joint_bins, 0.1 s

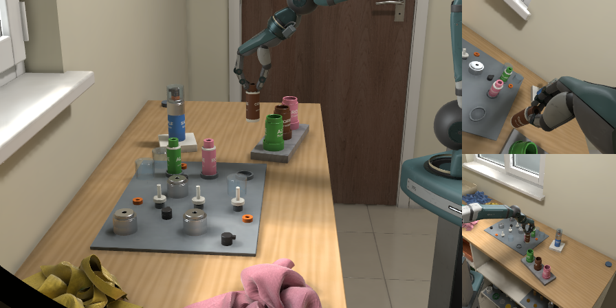R joints 47 -3 111 35 0, 403 -343 1015, 1 0 -100, 68 -73 0, 15, tips 16 31 124, 24 60 125, 7 62 125. Torso joints 473. Base. Camera 1145 991 1411, -42 -83 -35, -89 46 -1

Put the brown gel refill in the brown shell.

138 128 125 132 127 0 128 128 128 128 128 128 128 128 128 128 128 128 128
